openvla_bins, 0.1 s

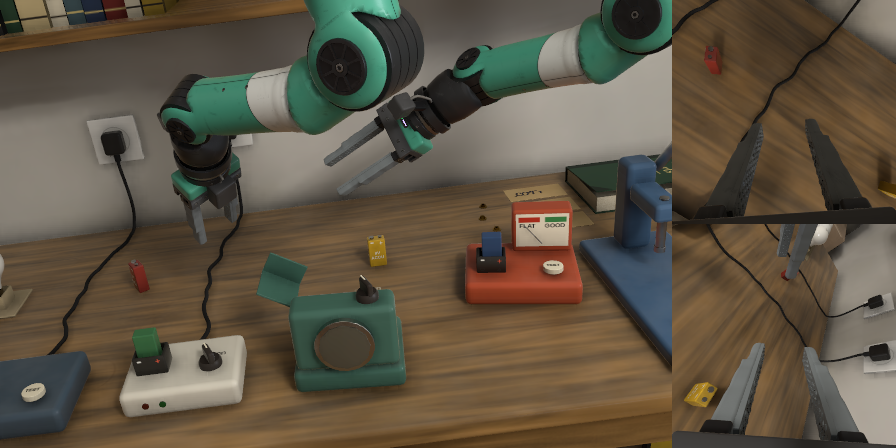R 6 -74 993, -76 49 42, -38 -86 33, 40. L -172 0 970, -6 53 85, 72 -57 40, 44. Base. Camera 522, -12 -89 -44

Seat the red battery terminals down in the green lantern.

128 128 128 128 128 128 127 110 133 132 128 126 139 139 128 128 128
